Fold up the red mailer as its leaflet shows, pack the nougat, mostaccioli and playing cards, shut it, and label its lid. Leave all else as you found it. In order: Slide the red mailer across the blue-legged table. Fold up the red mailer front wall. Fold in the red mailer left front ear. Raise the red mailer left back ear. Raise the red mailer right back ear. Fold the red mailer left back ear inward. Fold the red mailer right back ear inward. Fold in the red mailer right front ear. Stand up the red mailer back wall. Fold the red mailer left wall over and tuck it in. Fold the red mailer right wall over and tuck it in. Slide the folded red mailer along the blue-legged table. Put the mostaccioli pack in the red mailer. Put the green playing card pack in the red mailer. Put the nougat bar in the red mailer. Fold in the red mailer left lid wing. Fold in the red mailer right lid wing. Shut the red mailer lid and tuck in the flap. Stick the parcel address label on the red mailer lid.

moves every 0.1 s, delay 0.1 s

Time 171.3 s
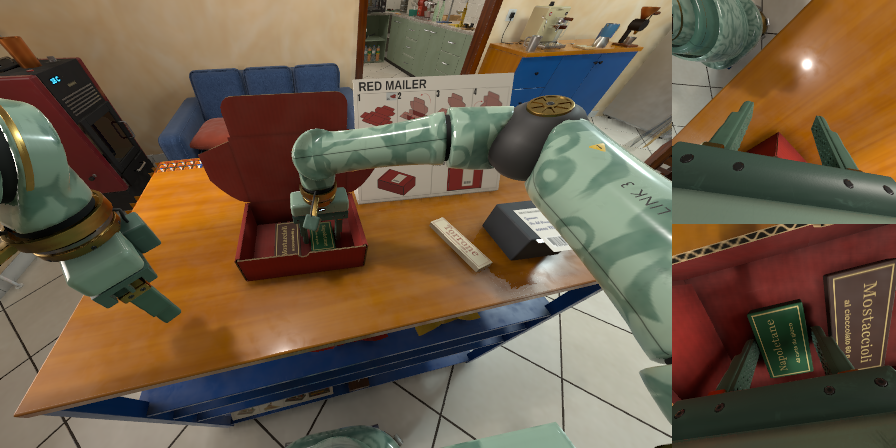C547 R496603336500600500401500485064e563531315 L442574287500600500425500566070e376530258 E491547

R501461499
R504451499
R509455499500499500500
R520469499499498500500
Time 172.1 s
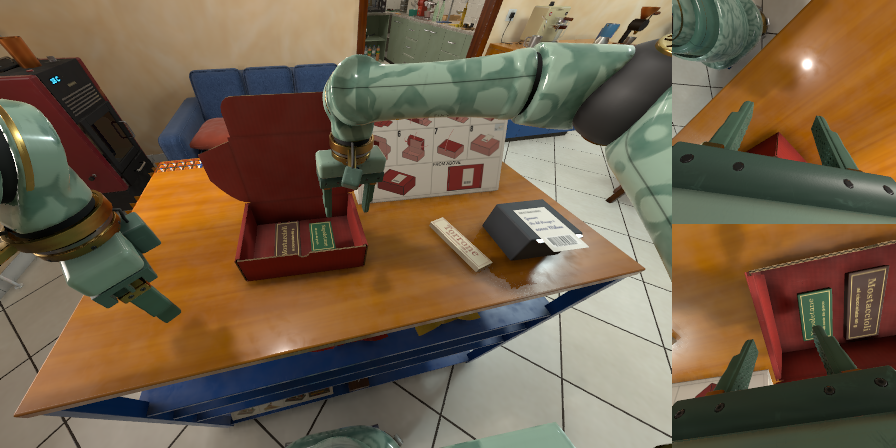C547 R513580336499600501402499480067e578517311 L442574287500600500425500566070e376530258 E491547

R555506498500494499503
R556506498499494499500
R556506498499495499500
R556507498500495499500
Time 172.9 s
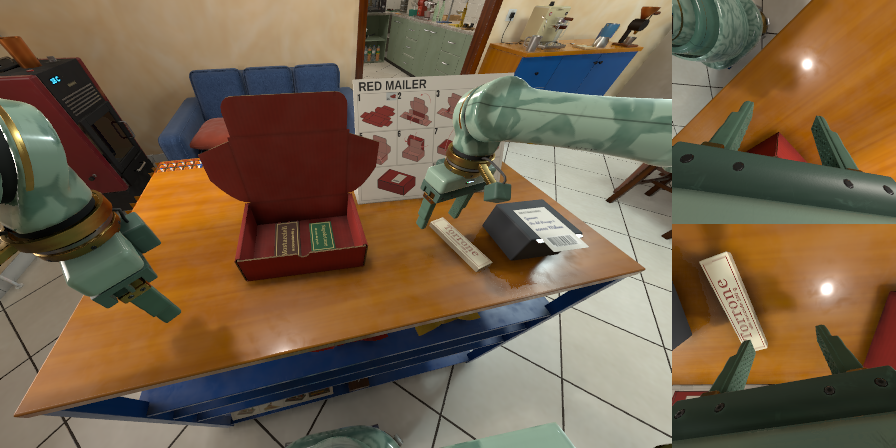C547 R561586334500600501407500463074e617526293 L442574287500600500425500566070e376530258 E491547

R539504498499496500500
R524503499
R510501500500499499500
hold
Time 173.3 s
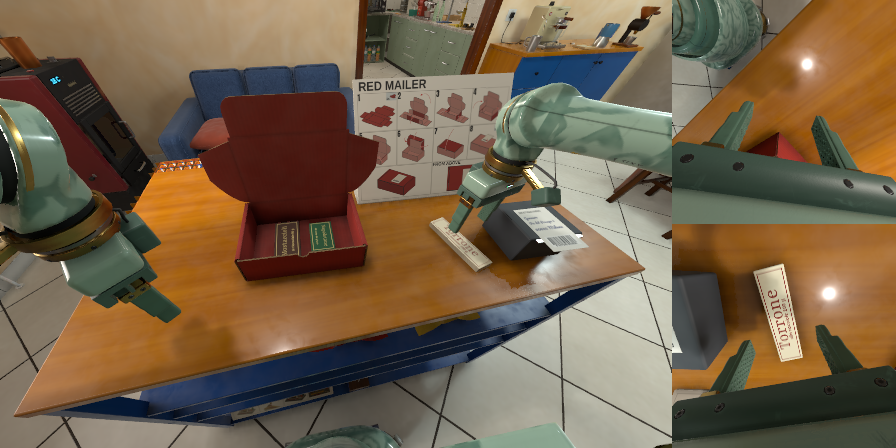C547 R575587333499600500409499459074e627530283 L442574287500600500425500566070e376530258 E491547

hold
R500513498
R501526497
R501530498
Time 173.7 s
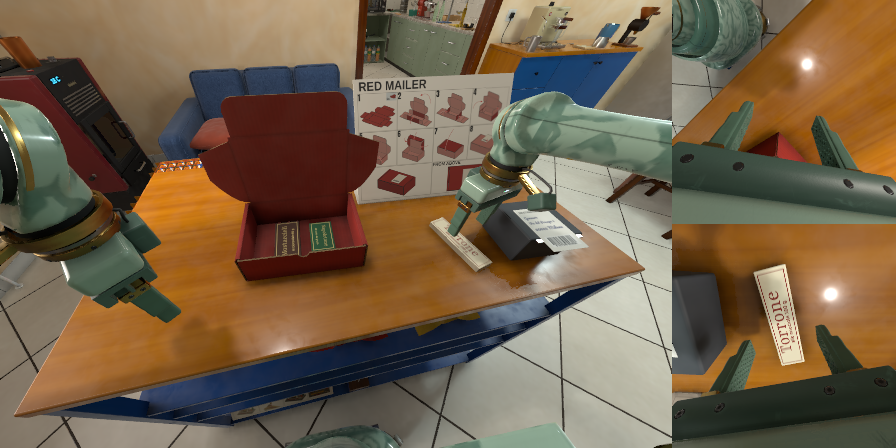C547 R575591333500600500409500459074e627531283 L442574287500600500425500566070e376530258 E491547

R501529499
R500521499
R500514499
R500506499
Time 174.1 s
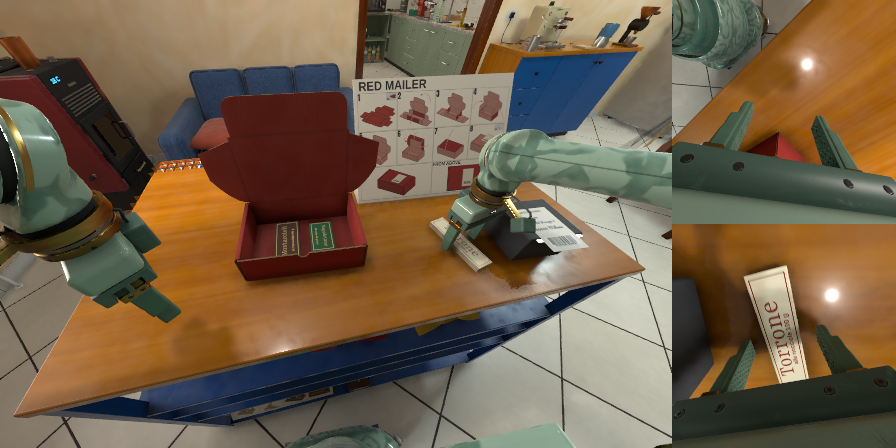C547 R575603332500600500409500459074e627536283 L442574287500600500425500566070e376530258 E491547

hold
R500500500
R500500500500500500461
hold
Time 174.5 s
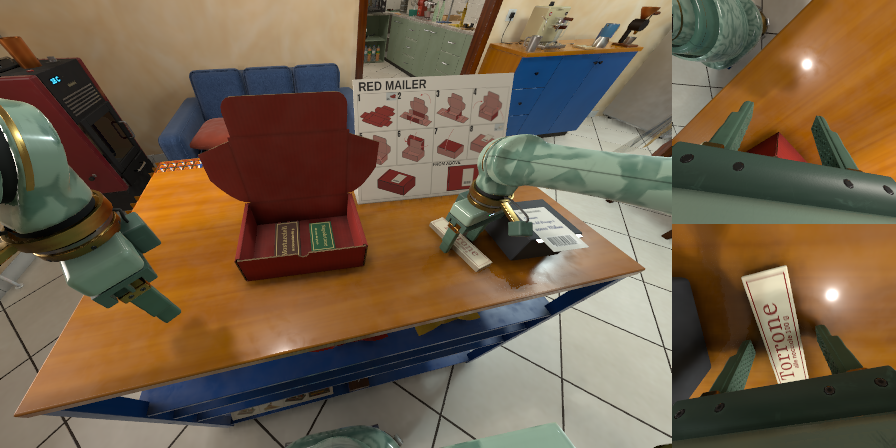C547 R575604332500600500409500459073e627536283 L442574287500600500425500566070e376530258 E491547

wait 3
R500499499500500500494
hold
hold
R499478500
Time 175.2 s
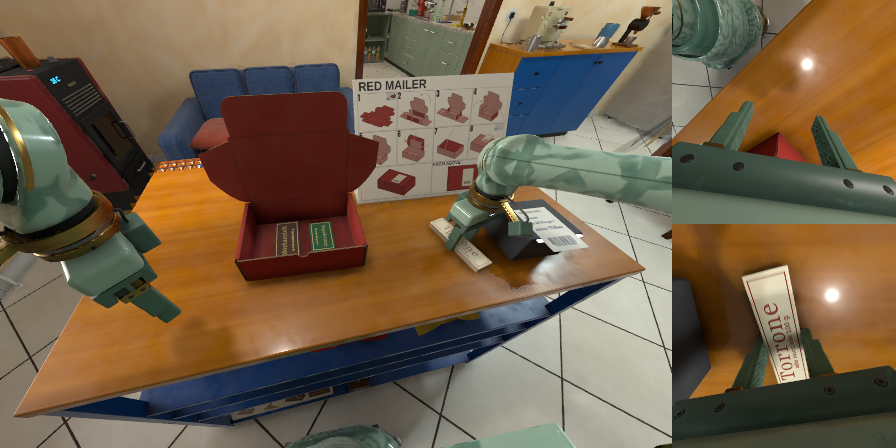C547 R575604332500600500409500459040e627536283 L442574287500600500425500566070e376530258 E491547

R495458500501498500500
R481454499501492500500
R467460499500487500500
R457467500499483500500
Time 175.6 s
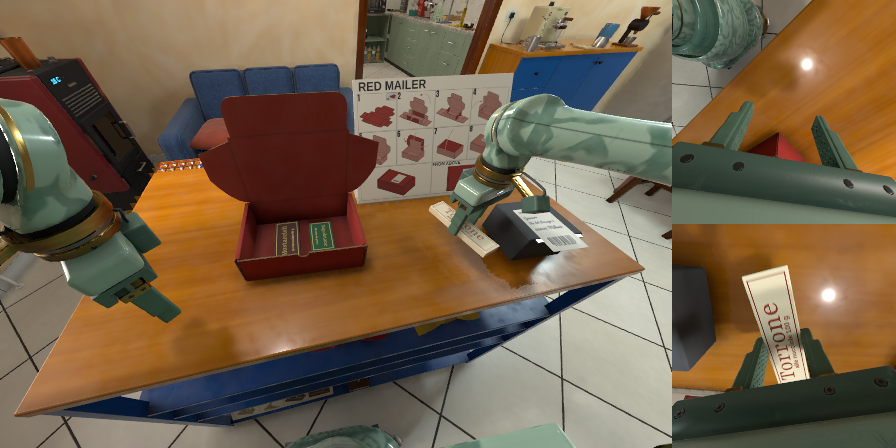C547 R569588332500600501413500451040e626532284 L442574288500600500425500566070e376530259 E491547

R451473500500480500500e469479528
R447479499500478500500e466482528
R446484498500477500500
R446488498500477500500
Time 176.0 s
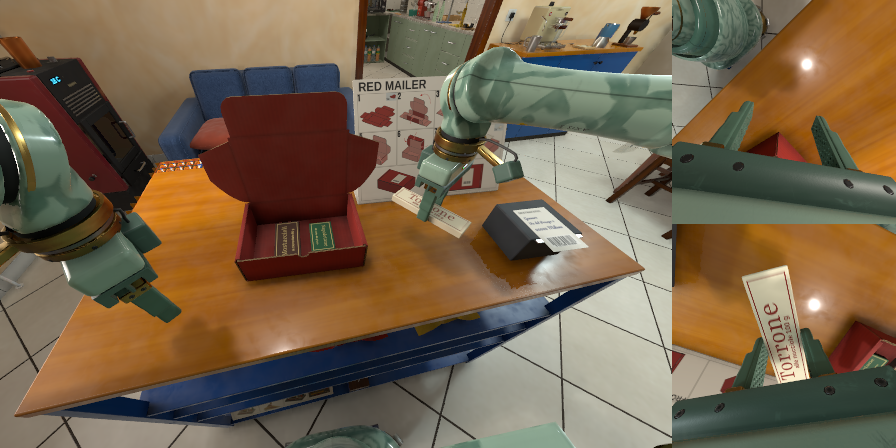C547 R548577333500600500432500427040e613523296 L442574288500600500425500566070e376530258 E491547

R445490499500477501500
R444492499500477501500
R445494499501477501500
R444497499501477501500
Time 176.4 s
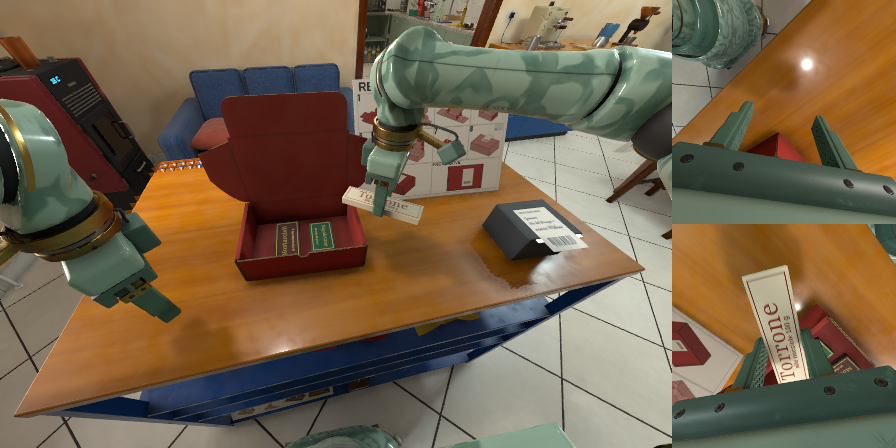C547 R523573333501600500462500408040e594520307 L442574287500600500425500566070e376530258 E491547

R444500499501477501500
R446506499501477501500
R447511499500478501500
R456512500500481500500
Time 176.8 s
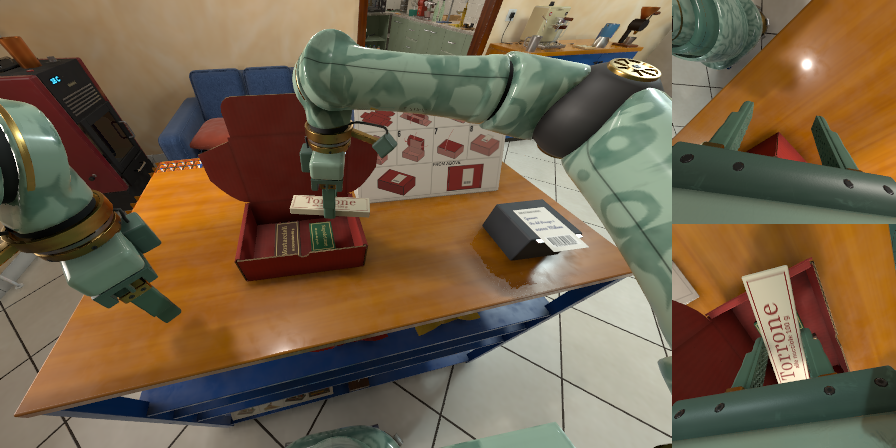C547 R499575332500600500497500400040e571522313 L442574287500600500425500566070e376530258 E491547

R467510500501486500500
R482505500501492501500
R495501500
hold
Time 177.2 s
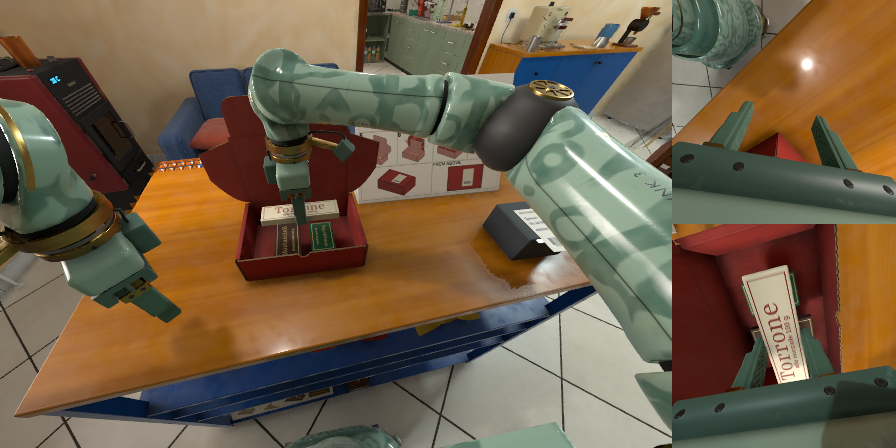C547 R487578332500600500515500401040e556527314 L442574287500600500425500566070e376530258 E491547

hold
hold
hold
R500518499
R500536498
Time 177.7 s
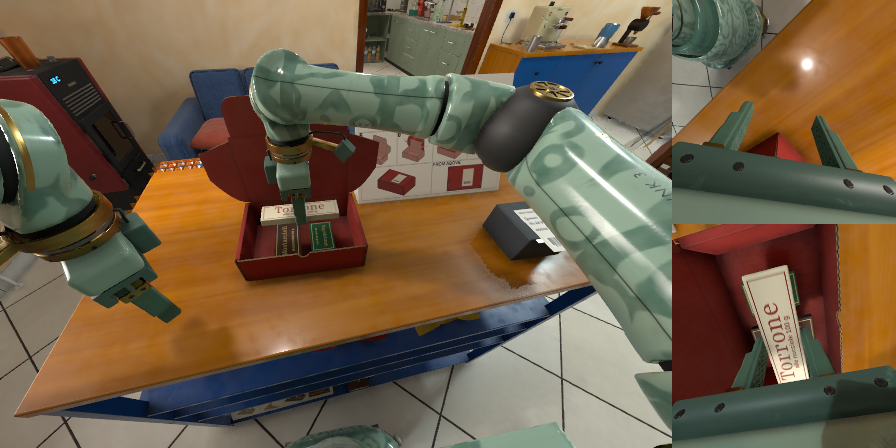C547 R487579333500600500514500401040e557527314 L442574287500600500425500566070e376530258 E491547

R500542499
R500539500
R500527499
R500512499
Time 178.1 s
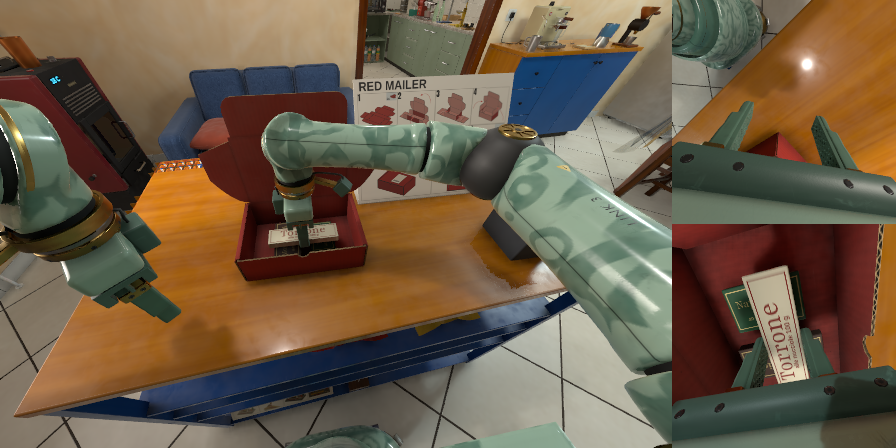C547 R487597332500600500514500401040e557539315 L442574287500600500425500566070e376530258 E491547

R501505499
hold
hold
R500501500500500500510 L498500525504506493503
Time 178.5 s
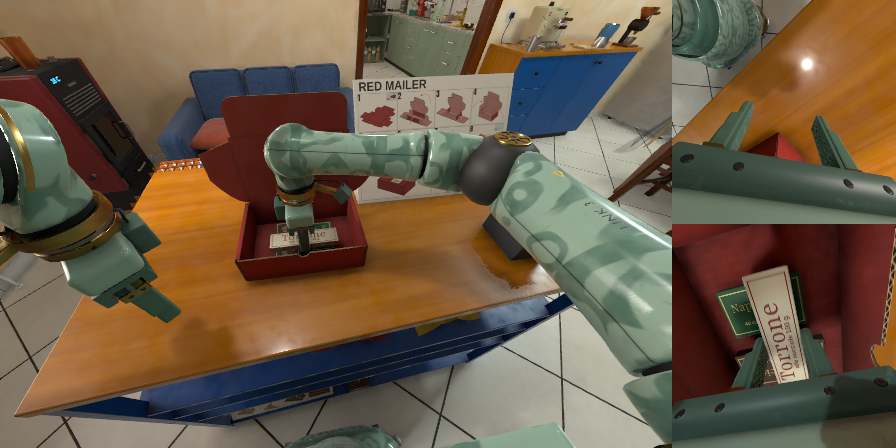C547 R487599332500600500514500401040e557541315 L442574287500600500425500566070e376530258 E491547

R500497500 L496501551509512485500
R500476500 L494501559510514483500
R501453499501500501505 L495500558511515483500
R507443498502499505500 L496499558512515483500
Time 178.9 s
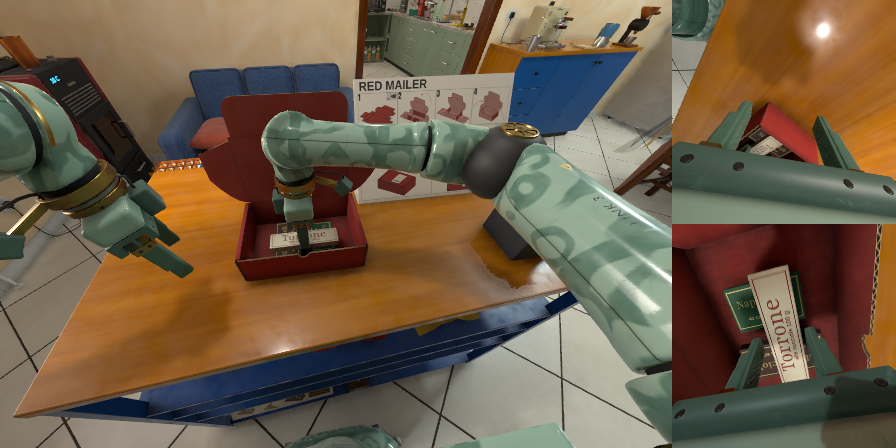C547 R487592332500600500514500401055e557538315 L440575308522597508439507579073e375539257 E491547

R513445497502499510510 L495499558512514483503
R522449498503498516500e548492498 L495499559511514482500
R528453498504496522511e562504494 L495499557511514483500
R532454497505496524500e567508488 L496499548510512486500
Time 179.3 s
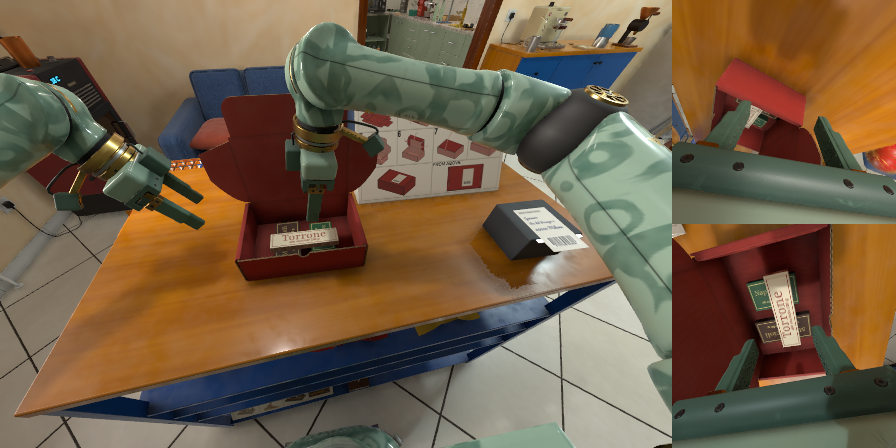C547 R494569331480598505516508402076e570528314 L438575334549586514460508591076e380549263 E491547

R533453496506496525511 L498499536508509489500
R532454495505496525500 L499499519505504494500
R532454496505496525507
R527461496505496521500 L500499501
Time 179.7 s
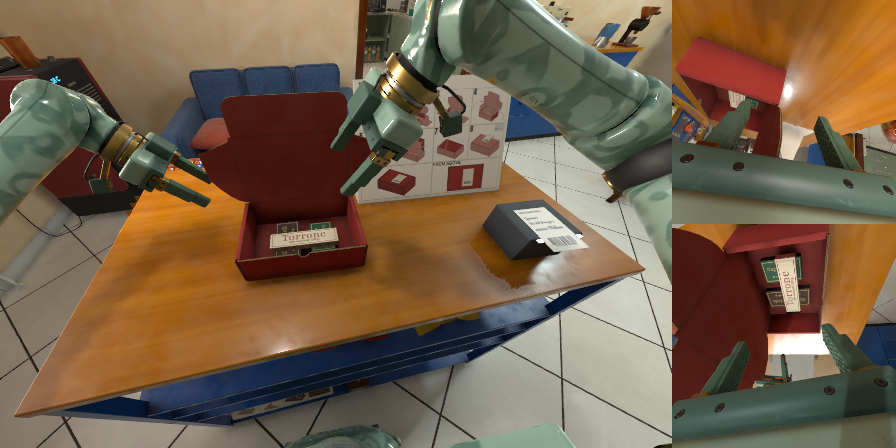C547 R507549330445583511516523404094e598533307 L437575347562577514472505596076e387554271 E491547

R521469497504497516500
R512483498502498509500 L500500500
hold
hold
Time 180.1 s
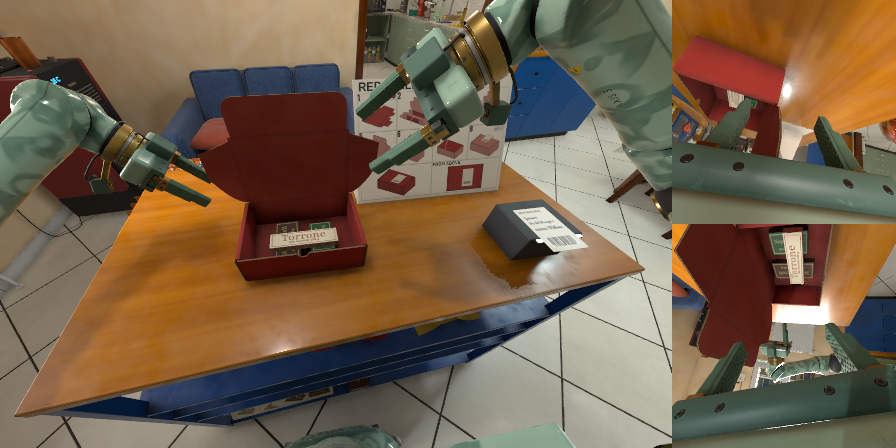C547 R515538329429570513514532406094e611537299 L437575347561577515472504596076e387554271 E491547

hold
R500499499 L500498499
R500494499e499496499 L500494499e501498499
R500487498e499489497 L500486499501500500500e504491499
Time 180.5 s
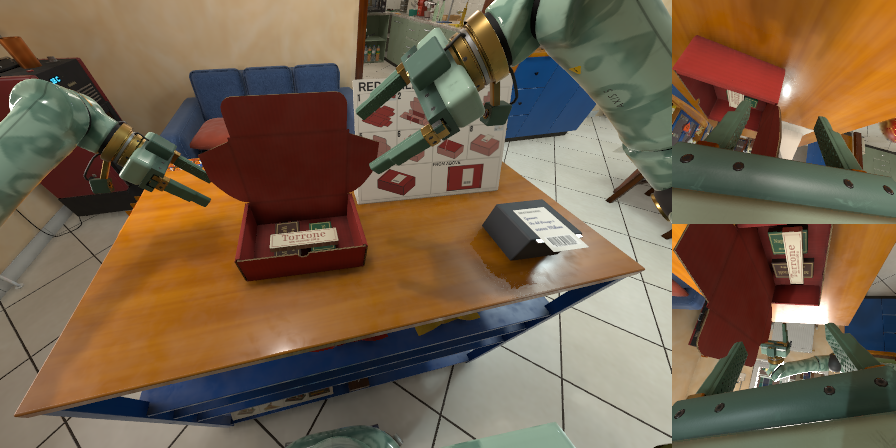C547 R515538329429570513514531406094e611538299 L437574347561577515471504596076e387554271 E491547

R500480497e499481495 L500479498e505481498
R501474497e498477495 L501474498e506476498
R501472499e497476496 L501473499e506475499
R500477501e498478496 L500477500e506478499
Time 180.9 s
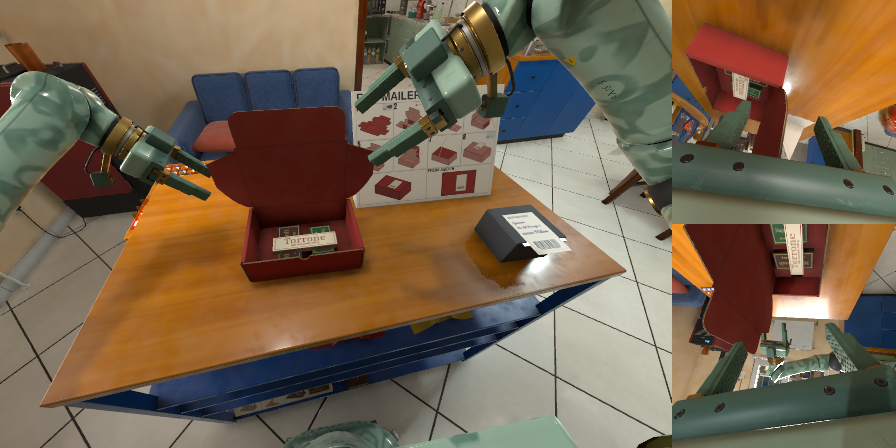C547 R514536332429570513514531406094e609538302 L437572350562577516472503596076e388555274 E491547

R499481500e498481495 L500481500e506481498
R500480499e499480495 L500480500e506479498
R501480499e499481495 L500480499e505479498
R500482500e498482496 L500482499e506480498
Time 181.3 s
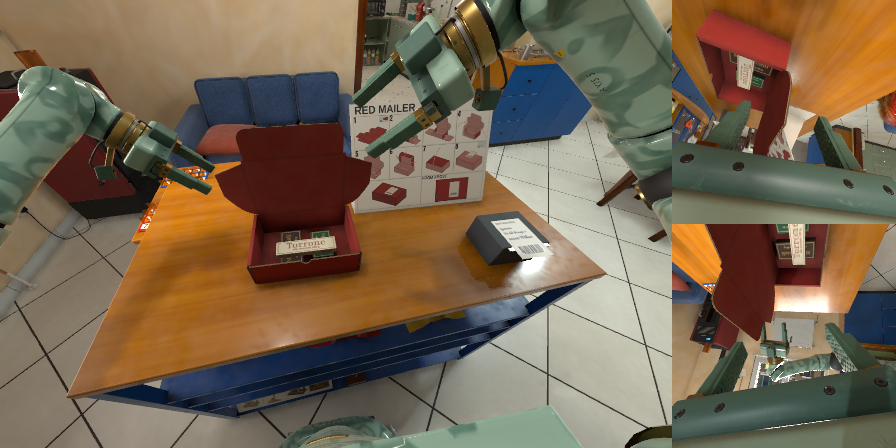C547 R514536336429570513514531406094e608537303 L436572354562577515472503596076e391554278 E491547

R500482501e498481496 L500482500e507480499
R500484501e499482495 L500484501e507481499
R500490500e499487496 L500491500500500500500e506487499
hold
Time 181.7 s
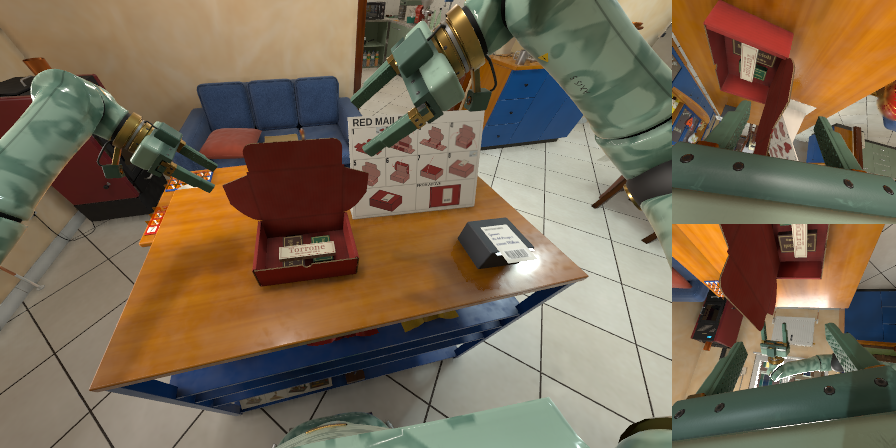C547 R513538340429570513514531406094e607539305 L436574358562577515472504596076e393554280 E491547

R500500500
hold
R500498500 L500498500
hold
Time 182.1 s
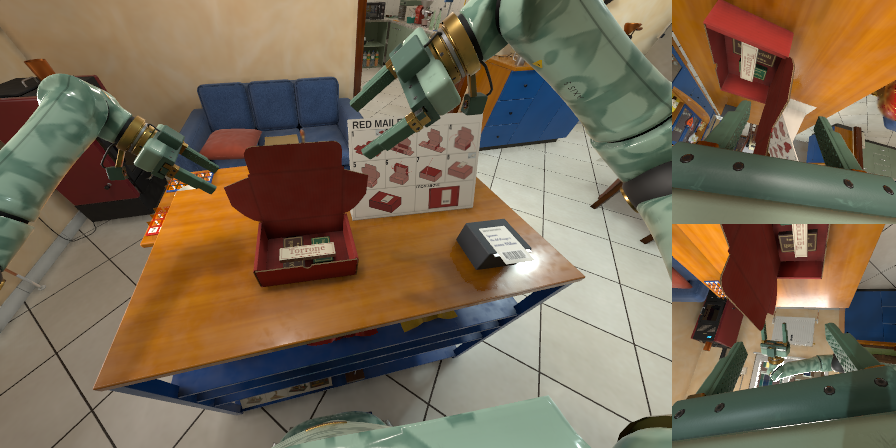C547 R513539340429570513514531406094e607538304 L436575358562577515472504596076e394554280 E491547

R499502504
R496514521 L500498498500500499500
R494525536 L500497498
R493529541 L500498499
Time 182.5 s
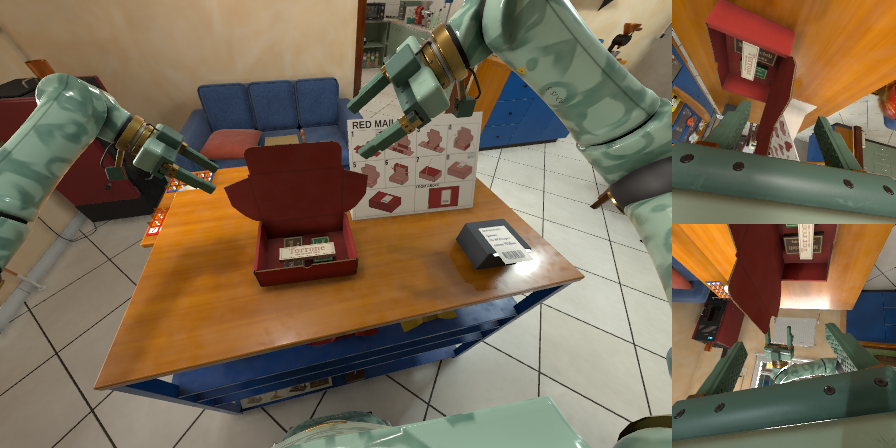C547 R512543347429570512514531406094e605540306 L436575358562577515472504596076e394554281 E491547

R494528539
R495523532
R496517524
R498508512 L500499499
